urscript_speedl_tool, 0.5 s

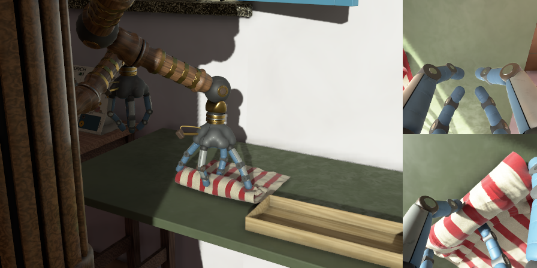R 31 630 1499, -5 99 -9, 55 10 83, 45, tips 0 -33 181, 128 0 171, 1 32 181, -128 0 170. L -246 516 1696, 0 100 0, -98 0 -21, 35, tips 0 27 179, 27 0 179, 0 -27 179, -28 0 179. Base. Camera 675, 0 31 95, 100 1 0

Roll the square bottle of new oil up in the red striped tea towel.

speedl(in_tool([0.000, -0.072, 0.004, 0.70, 0.00, 0.00]), a=5) # right
rq_move(216) # right
set_thumb([0.000, 0.000, 0.000]) # right
set_index([-0.017, 0.000, 0.009]) # right
set_middle([0.000, 0.000, 0.000]) # right
set_ring([0.011, 0.000, 0.006]) # right
speedl(in_tool([0.000, 0.000, 0.000, 0.00, 0.00, 0.00]), a=5) # left
rq_move(209) # left
set_thumb([0.000, 0.000, 0.000]) # left
set_index([0.000, 0.000, 0.000]) # left
set_middle([0.000, 0.000, 0.000]) # left
set_ring([0.000, 0.000, 0.000]) # left
set_base([0.000, 0.000, 0.000])
